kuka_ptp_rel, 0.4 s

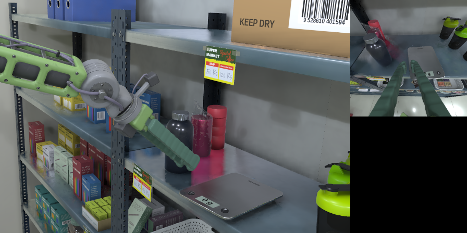R joints -26 -15 122 18 25 -28, 546 274 1484, 62 44 -65, 62 -78 6, 17. Torso joints 172. Camera 445 -664 1844, 7 96 -26, 100 -6 4

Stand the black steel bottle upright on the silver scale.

PTP_REL {A1 -7.44, A2 -0.64, A3 1.80, A4 3.13, A5 -2.66, A6 -0.17}
GRIP(69.9)
